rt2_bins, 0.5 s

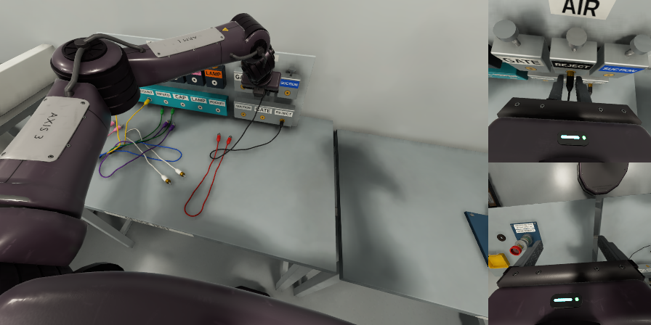R 343 -384 381, 0 0 -100, 0 100 0, 110. L 749 103 184, 64 -1 -77, -1 -100 0, 23. Base. Head 14 52. Camera 128 17 583, 60 15 -79, 24 -97 0

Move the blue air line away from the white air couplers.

0 128 128 128 128 128 128 0 80 153 147 129 134 128 201 128 128 128 128 128
